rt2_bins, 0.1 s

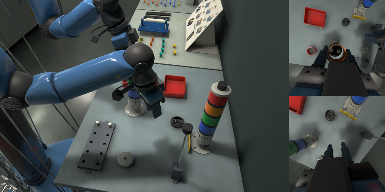R 544 -87 992, 21 15 -97, 58 -82 0, 28. L 463 65 1069, 37 -2 -93, -5 -100 0, 54. Base. Camera 544 -560 1503, -5 72 -69, 100 9 2

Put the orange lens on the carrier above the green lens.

0 128 128 128 128 128 128 179 128 129 123 128 128 128 123 128 128 128
